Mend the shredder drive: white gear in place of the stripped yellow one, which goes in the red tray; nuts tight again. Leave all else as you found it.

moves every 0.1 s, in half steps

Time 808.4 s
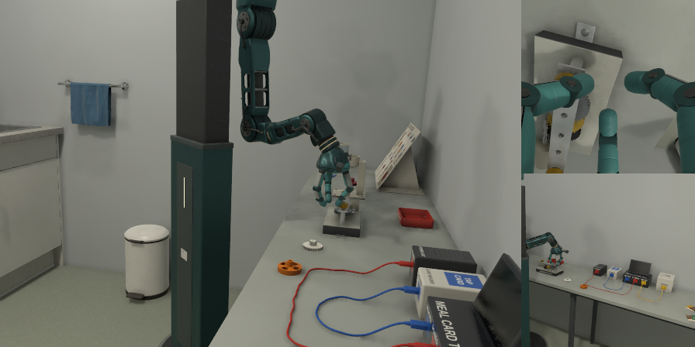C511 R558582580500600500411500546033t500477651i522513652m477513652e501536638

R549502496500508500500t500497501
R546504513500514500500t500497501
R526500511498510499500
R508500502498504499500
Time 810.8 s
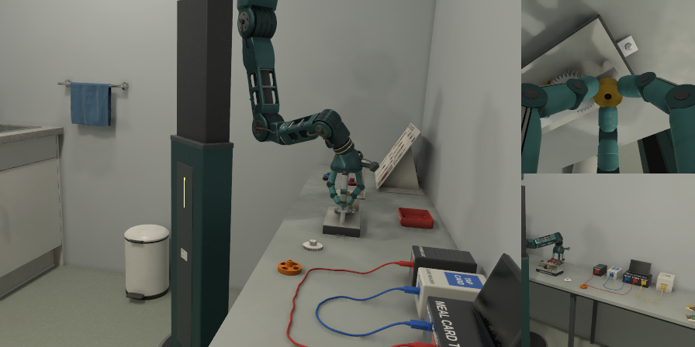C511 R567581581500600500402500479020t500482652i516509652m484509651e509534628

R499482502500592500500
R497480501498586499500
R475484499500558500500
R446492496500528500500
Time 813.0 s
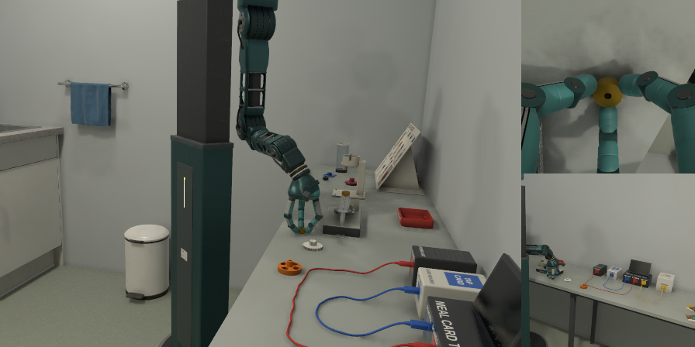C511 R537602579501600500414501551025t500479652i517510652m482510652e495536648

R506454506500498500500t500494500i505503500m495503500
R513426514500496500500t500493500i507504500m494503500
R521408524500492500500t500494500
R538412543500488500500
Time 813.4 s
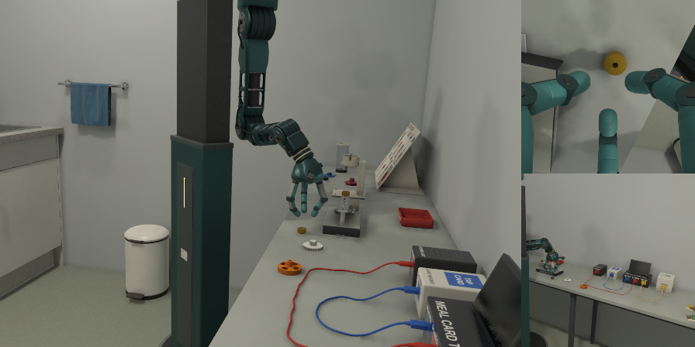C511 R539587582501600500412501548038t500472652i523513652m477513652e494536649

R555428560502484501500m498501500
R569458573502478501500
R575484581500476500500
R578498585500474500500m499500500
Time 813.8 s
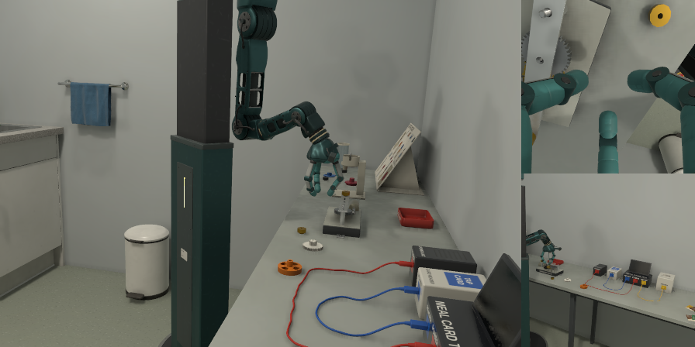C511 R553577597500600499406500534041t500471652i525514652m475514652e491536649

R579500586503474499500
R579500586503474499500
R577502582501474498500
R563508567501480498500
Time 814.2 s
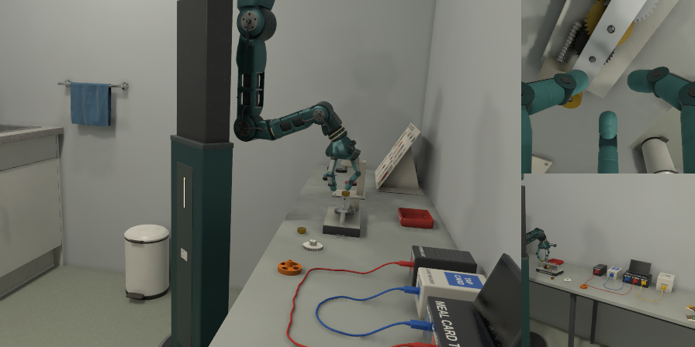C511 R570577616500600499401500515041t500471652i525514652m475515652e494536644

R546514548501486498500
R524524526
R508530507
R498522499
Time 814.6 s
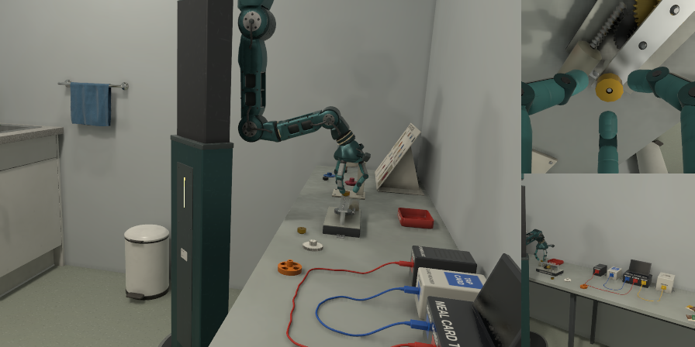C511 R577582622500600500400500509041t500471652i525514652m475515652e497536643

R498510499
hold
hold
hold
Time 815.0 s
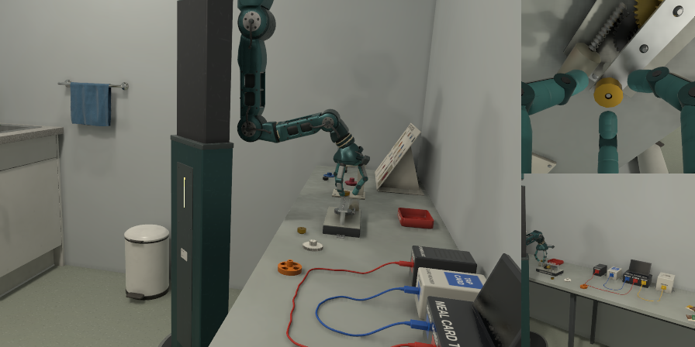C511 R576583622500600500400500509041t500471652i525514652m475515652e496536643

R500500500500498500500t500505500i496498500m504498500
R500502500500496500500t500511500i491495500m508495500
Rt500511500i491495500m509495500
R500500500500498500500t500505500i495497500m509495500
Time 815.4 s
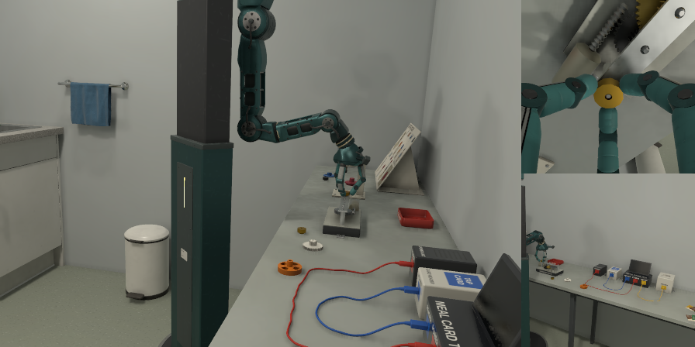C511 R576583622501600500400501507024t500481653i518510652m482510652e496536643

R500500500500496500500t500499500i496498500m503498500
R500500500500490500500t500505498i495497498m504498498
R498500499500462500500t500514494i484491492m514492492
R500500500502428501500t500518491i479488487m520489487
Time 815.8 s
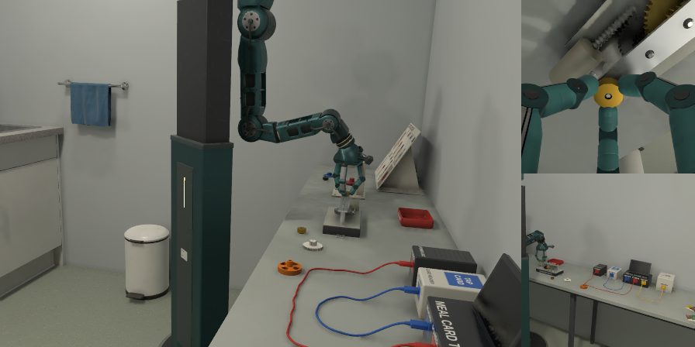C511 R576584622500600500401500486021t500482652i516509652m484509652e497536643

R501500498500412500500t500518491i479488486m520488487
R501498498500410500500t500519490i476486484m522487486
R501498498500410500500t500521489i474485482m525486484
R501498498500408500500t500522488i473484481m526485483
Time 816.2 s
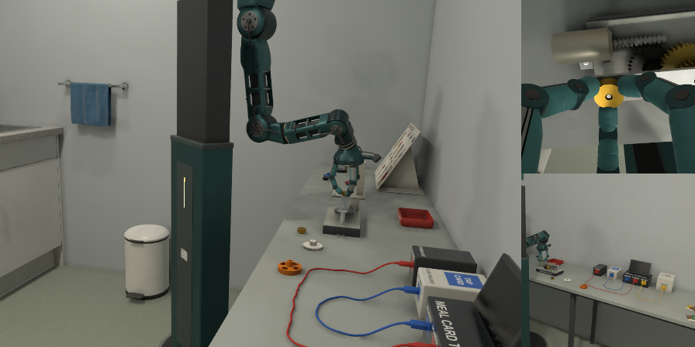C511 R576584622500600500432500427019t500483652i516509652m484509651e505536639

R501498498500408500500
R501498498500416500500m525486483
R501498498502448501500
R501498498502480501500
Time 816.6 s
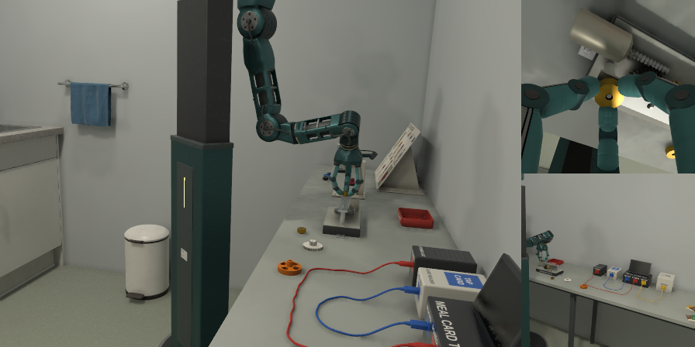C511 R576584622500600501474501403019t500483652i516509652m484509651e513534635

hold
hold
R501496498t500517491i478488486m520489488
R499494497497502501500t500506498i492496497m507496497
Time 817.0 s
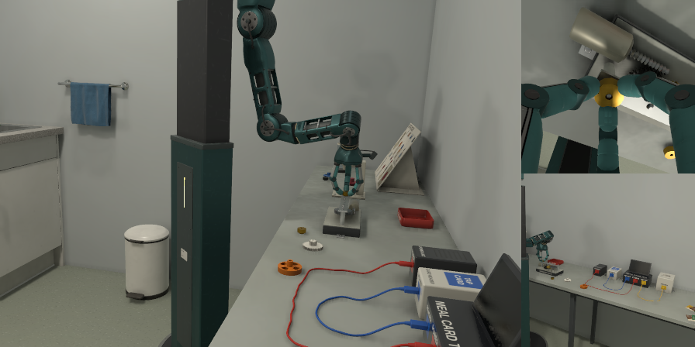C511 R576584622500600500475500403019t500482652i516509652m484509651e513534635

R483492490498508499500t500499500i501500500m499500500
R465492480500516500500t500499500
R459496467501518503500t500501498i501501499m497501500
R468500456499516502500t500504497i502501499m497502500
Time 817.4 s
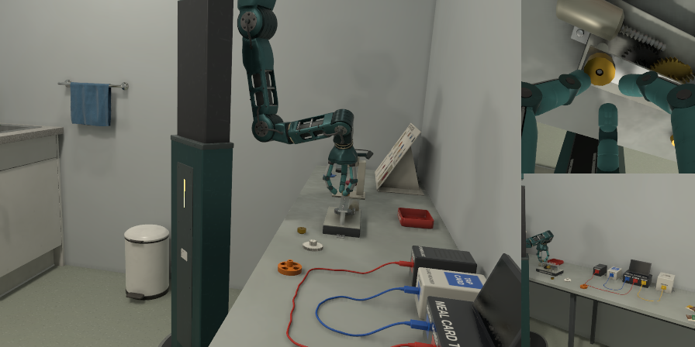C511 R570583618500600501465501406027t500474654i517510652m483510651e509535636

R493500452498516499500t500502497i505503500m495503500
R515500458500516500500m496503501
R532500477499516502500t500497500m496502501
R536502502499514502500
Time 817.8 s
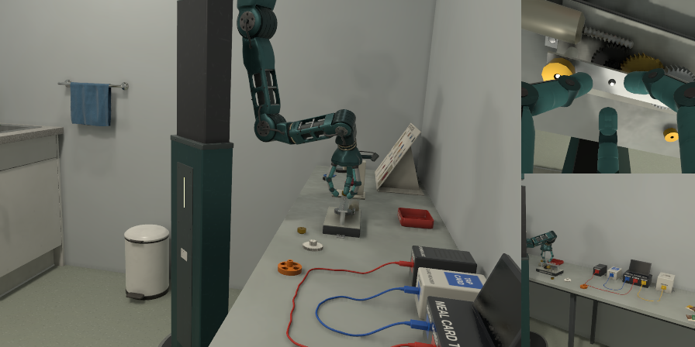C511 R574583611500600500455500411033t500475651i522513652m479512652e511534633

R530500527500514500500
R520498542500516500500t500498501
R501500547500514500500
R484502544500514500500t500495503
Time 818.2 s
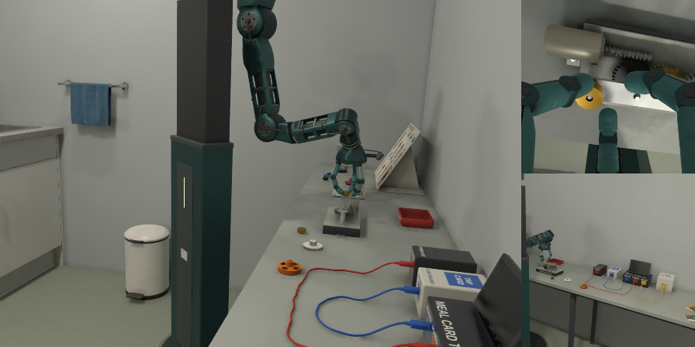C511 R577582619500600500445500416034t500475652i522513652m478513652e511535635

R467502529500514500500t500495502
R457502510500514500500
R459500487500514500500t500501500
R466500471500514500500t500502499
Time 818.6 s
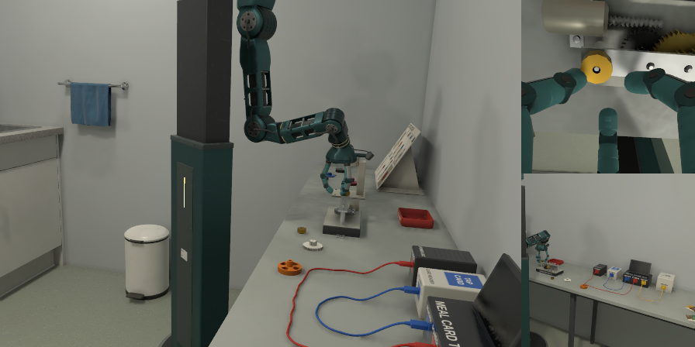C511 R569582620500600500437500422038t500469654i522513652m478513652e503536640

R482500459500514500500t500504499
R502500457500516500500t500506498
R527498465498516499500t500506498
R542498483498516499500
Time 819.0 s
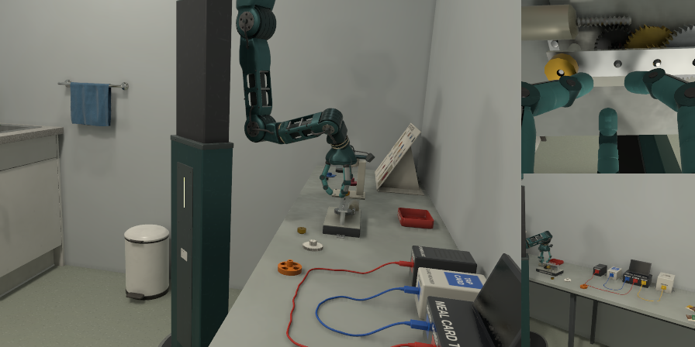C511 R570582613500600500429500430033t500477651i522513652m478513652e504536638

R543500509498516499500
R536500530500516500500t500498501
R517500542500514500500t500496502
R498500547500514500500t500494502
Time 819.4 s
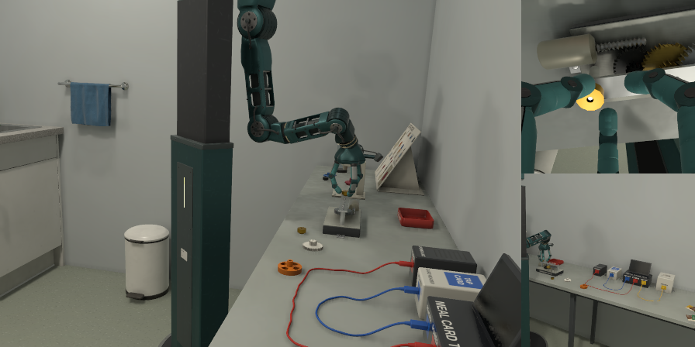C511 R576582619500600500421500439033t500476652i522513652m478513652e505536638

R476502537500514500500t500494502
R462502522500514500500
R456500500500514500500t500499500
R457500482500514500500t500502499
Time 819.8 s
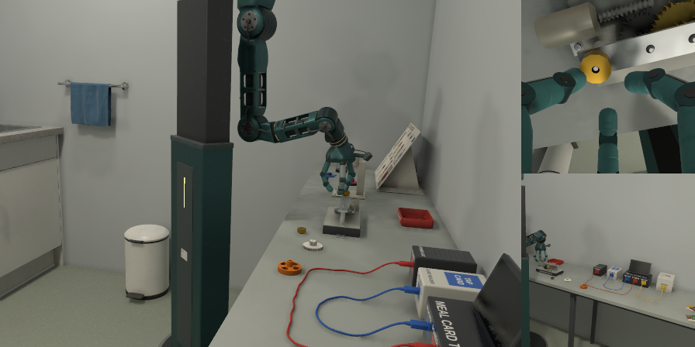C511 R569582622500600500415500447039t500468654i522513652m478513652e497536643

R472500469500514500500t500505499
R489500459500514500500t500507498
R515500458497516501500t500507498
R536500470497516501500
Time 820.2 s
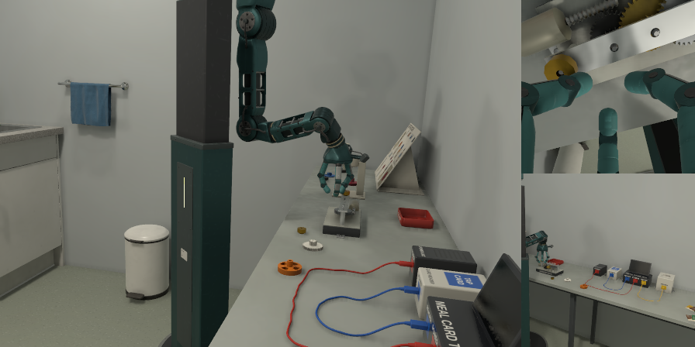C511 R567582616500600500410500456033t500477651i522513652m478513652e496536643

R542500495500516500500t500501500
R543500518500516500500t500497502
R530498536500514500500t500496502
R513500545500512500500t500493502
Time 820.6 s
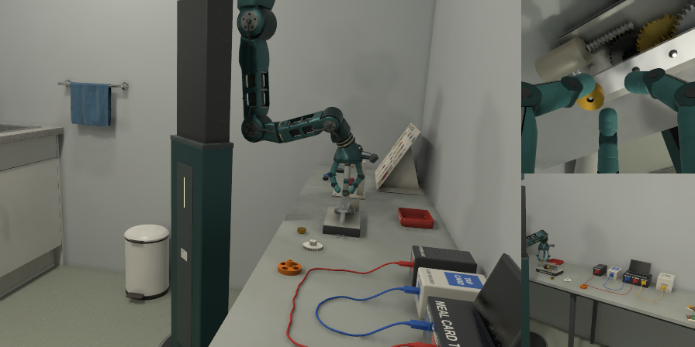C511 R575582619500600500406500467033t500476652i522513652m478513652e500536641

R489502542500514500500t500494501
R470502531500514500500
R460500513500514500500t500501500
R455500497500514500500t500502500
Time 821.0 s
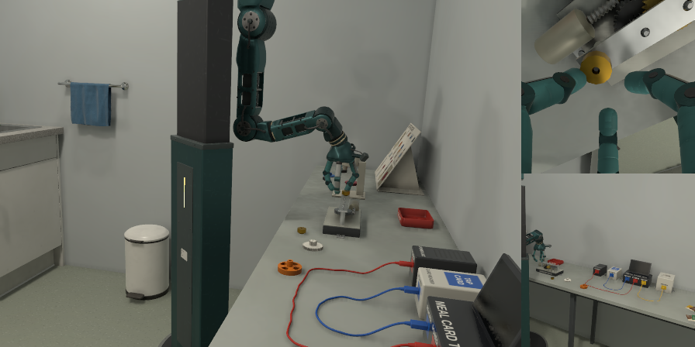C511 R569582625500600500403500477038t500468654i522513652m478513652e493536645

R461500479500514500500t500505499
R475500464500516500500t500507498
R500500456497516501500t500507498
R525500461500516500500t500503499
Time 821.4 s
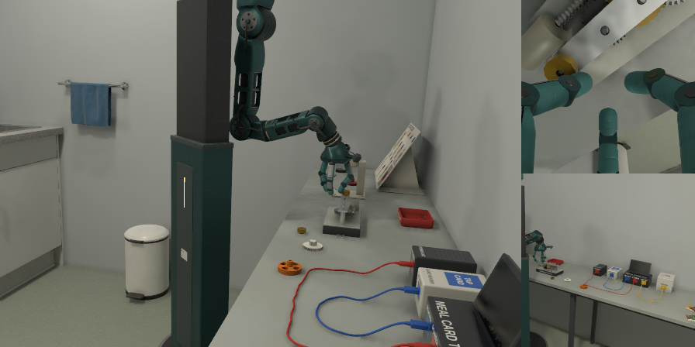C511 R566582619500600500401500488033t500477651i522513652m478513652e490536647

R541500482500516500500t500501500
R547500502498516499500t500497501
R541502524499522502500t500495502
R534504536500526500500t500493502
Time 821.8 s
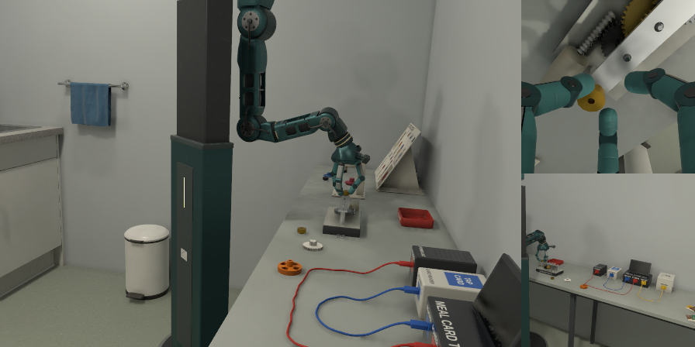C511 R575582620500600500400500503034t500475652i522513652m478513652e496536644

R519504527500518500500t500494502
R507500509t500498500
Rt500501500
hold
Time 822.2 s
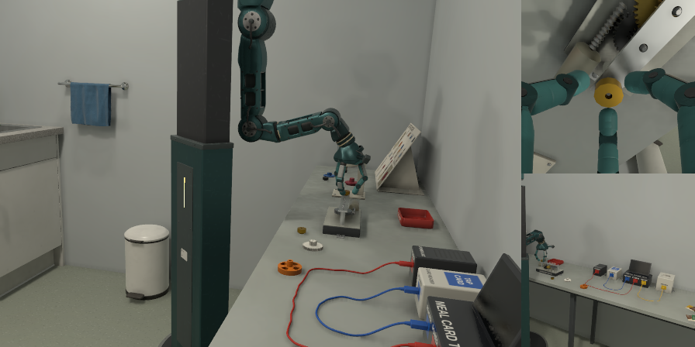C511 R576582622500600500400500508035t500473653i522513652m478513652e497536643

hold
hold
R485498517500492500500
R469496528500486500500
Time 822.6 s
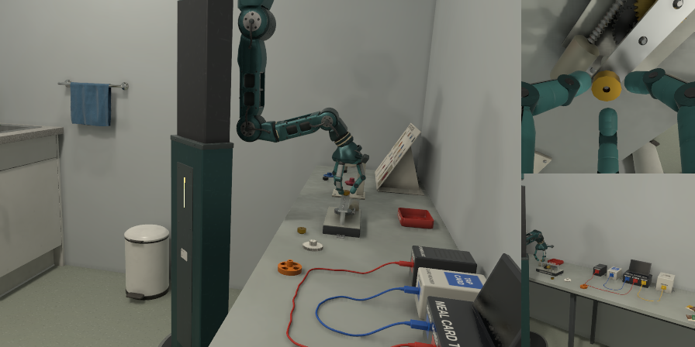C511 R574582624500600500400500504035t500474653i522513652m478513652e495536644

R457496521500488500500
R453498505
R455502485t500504498
R466502466t500506498
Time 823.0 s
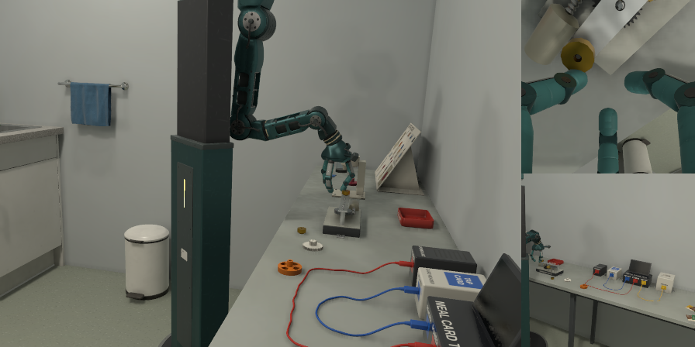C511 R566582626500600501400500500036t500472653i522513652m478513652e487536647

R492500451t500506498
R518500453
R538502474t500499500
R550500494
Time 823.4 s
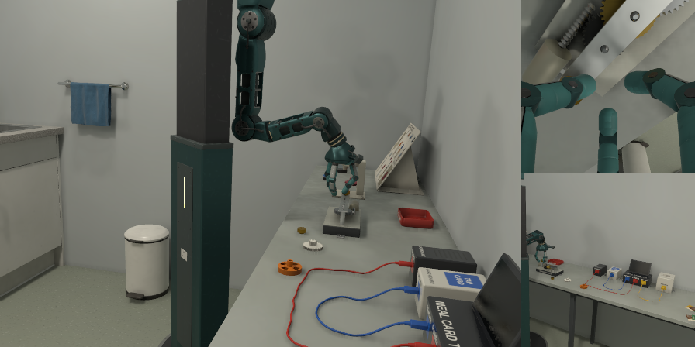C511 R570582618500600500400500501031t500479650i522513652m478513652e492536645

R543498518t500495502
R530500536t500493503
R505502542
R482500536t500498501
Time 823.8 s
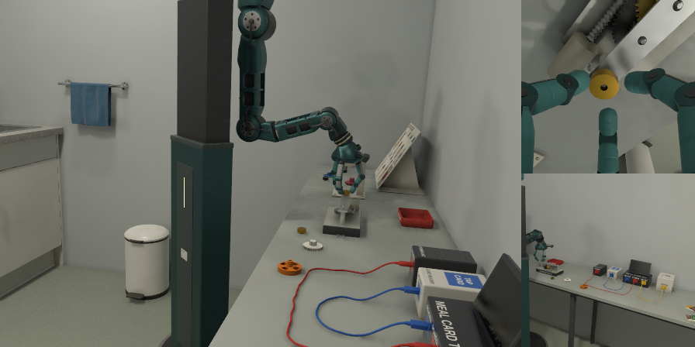C511 R574582624500600500400500501036t500472653i522513652m478513652e495536644

R463498520t500501500
R453500505t500502499
R455502485
R466502466t500507498
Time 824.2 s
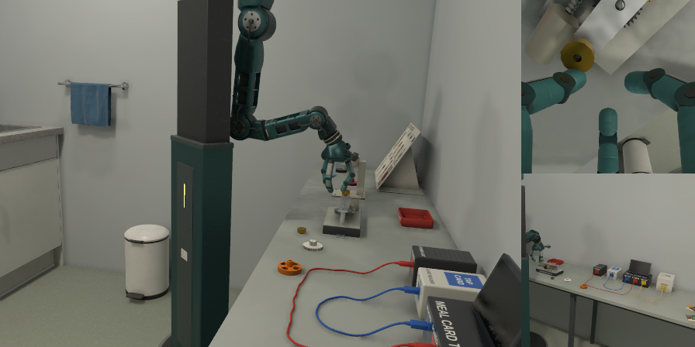C511 R566582626500600501400500499036t500471653i522513652m478513652e487536647

R492500451t500507498
R518500453t500503499
R539500472
R550500494t500497501
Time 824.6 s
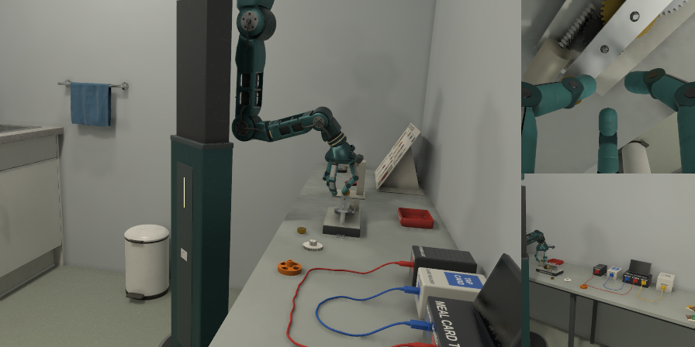C511 R570582617500600500400500501031t500480650i522513652m478513652e492536645

R543500518t500495502
R530500536t500493503
R505500542t500494502
R481500537
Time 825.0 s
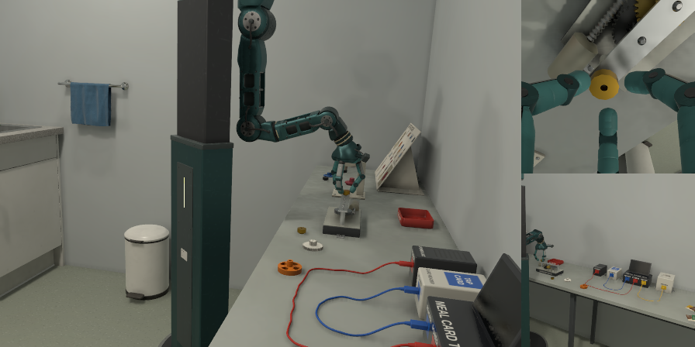C511 R574582624500600500400500501036t500472653i522513652m478513652e495536644

R462500522t500500499
R453500505
R455500485t500505499
R466502466t500507499
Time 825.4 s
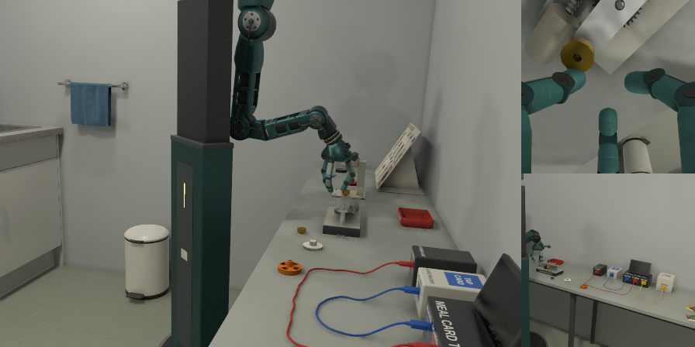C511 R566581626500600501400500500036t500471653i522513652m478513652e487536647

R492502451t500507499
R519500456
R538500474
R549500496500502500500t500498500
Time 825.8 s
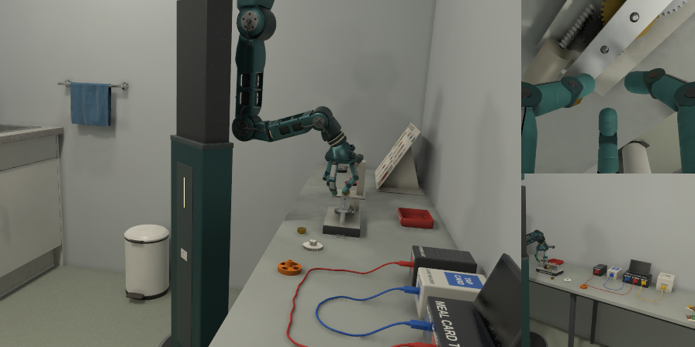C511 R570582618500600500400500501033t500477652i522513652m478513652e492536645

R546502520500508500500t500496501
R536504533498514499500
R519502523498510499500
hold
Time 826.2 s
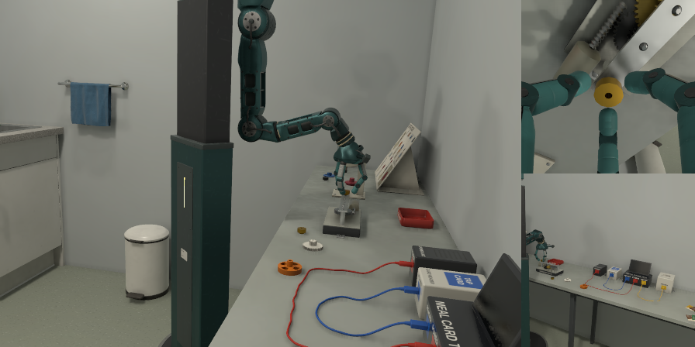C511 R576582622500600499400500508035t500474653i522513652m478513652e497536643

hold
hold
hold
hold
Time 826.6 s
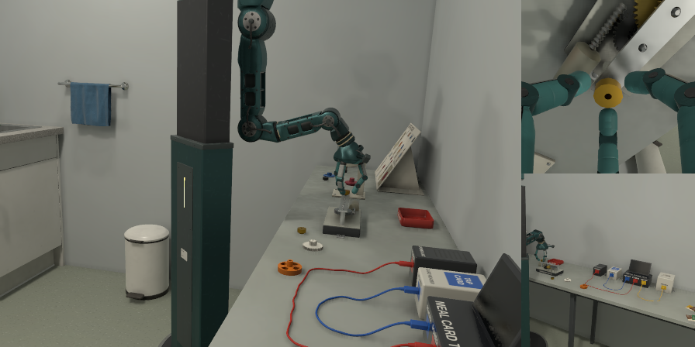C511 R576582622500600500400500508035t500474653i522513652m478513652e497536643

Rt500506500i496498501m504498501
R500502500500498500500t500510500i492495501m508495501
Rt500504498i495497498m505497498
R500500500500498500500t500502500i498499500m502499500
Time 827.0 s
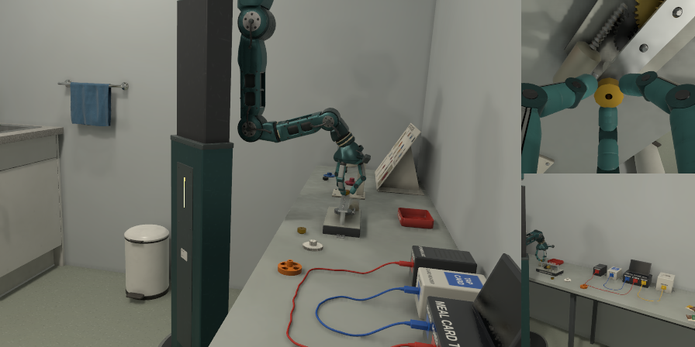C511 R576582622500600500400500507024t500480652i517510652m483510652e497536643

R500500500500496500500t500504499i495497498m505497498
R500500500500490500500t500511497i488493495m512493495
R500500500502454501500t500516493i480489489m520489489
R498498499502416501500t500517492i479488488m521488488
